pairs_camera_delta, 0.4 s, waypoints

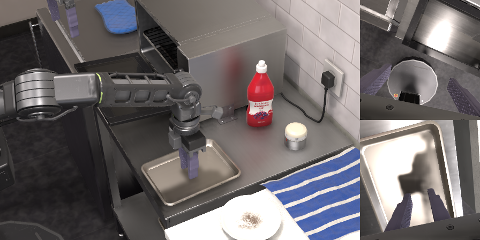R 24 127 1572, 5 76 65, 46 56 -69, 32. L -337 -281 1759, 5 76 65, 59 50 -64, 110. Camera 2030, -5 -76 -65

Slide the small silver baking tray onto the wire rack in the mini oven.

R: position x=+25 y=+39 z=-35 rotation rx=+1.1 ry=+0.8 rz=-1.8 | L: position x=+0 y=+0 z=+0 rotation rx=+0.0 ry=+0.0 rz=-0.1
